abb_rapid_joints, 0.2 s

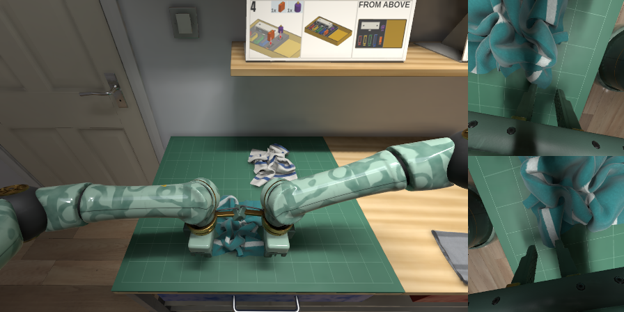R joints 93 26 -119 112 95 -72 22, 378 -89 830, -1 4 -100, 100 -1 -1, 30. L joints 71 27 -92 109 95 -100 22, 378 68 828, -1 -3 -100, -100 5 1, 30. Torso joints 327. Base. Head 0 43. Camera 153 0 1368, 73 0 -68, 0 -100 0
T_ROB_R: MoveAbsJ [93.5,25.5,-118.5,112.1,94.7,-72.2,21.7], vmax, fine, tool0;
T_ROB_R: g_MoveTo 30.3;
T_ROB_L: MoveAbsJ [70.9,26.8,-92.1,109.4,94.9,-100.3,22.4], vmax, fine, tool0;
T_ROB_L: g_MoveTo 29.9;
Set_torso [326.6];
Set_base [0.0,0.0,0.0];
Set_head [0.1,43.0];

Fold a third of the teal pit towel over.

T_ROB_R: MoveAbsJ [91.6,24.7,-119.3,111.0,91.8,-71.6,22.6], vmax, fine, tool0;
T_ROB_L: MoveAbsJ [68.8,26.4,-91.8,107.0,92.4,-98.4,16.8], vmax, fine, tool0;
Set_base [0.0,0.1,0.0];
